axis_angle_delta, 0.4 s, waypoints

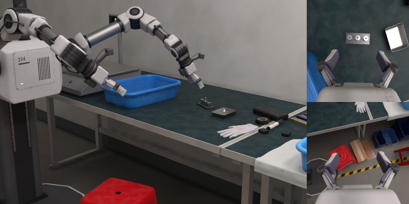R 714 -3 271, 16 73 -67, 98 -21 1, 96. L 510 701 120, 17 44 -88, 93 -38 0, 96. Camera 1919 -1020 694, -68 68 -29, 71 71 -1

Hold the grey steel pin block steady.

done
